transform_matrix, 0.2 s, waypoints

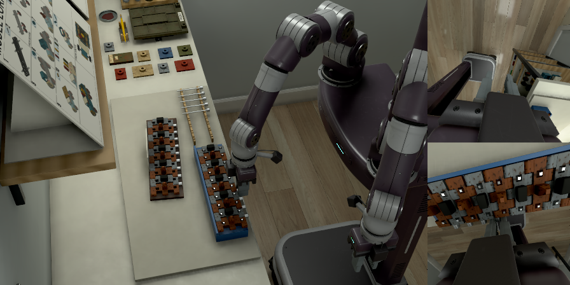R 423 70 50, 0 0 -100, -1 -100 0, 11. L 221 419 144, 0 -1 -100, 100 -1 0, 30. Base. Camera 721 1076 1331, -15 -68 -72, -98 21 0
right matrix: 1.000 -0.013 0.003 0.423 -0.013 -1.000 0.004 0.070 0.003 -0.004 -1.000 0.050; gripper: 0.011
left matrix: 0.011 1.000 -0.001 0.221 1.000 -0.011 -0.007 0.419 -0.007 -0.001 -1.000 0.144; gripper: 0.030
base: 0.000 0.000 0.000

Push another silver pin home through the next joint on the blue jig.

right matrix: 1.000 -0.013 0.012 0.424 -0.013 -1.000 0.001 0.070 0.012 -0.002 -1.000 0.051; gripper: 0.026
